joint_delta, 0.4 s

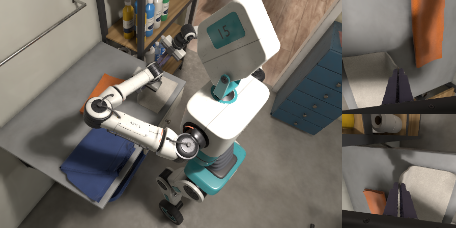R joints 92 52 -85 113 -96 67 -38, 508 -134 279, 35 34 -87, -91 -10 -40, 6. L joints 107 30 -100 120 -105 75 23, 460 51 278, 44 -13 -89, 86 36 37, 3. Torso joints 335. Base. Camera -84 582 1201, 29 -47 -83, -74 -67 12

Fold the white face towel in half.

R493549496571488486428502 L508487489563466508487498 B500500500
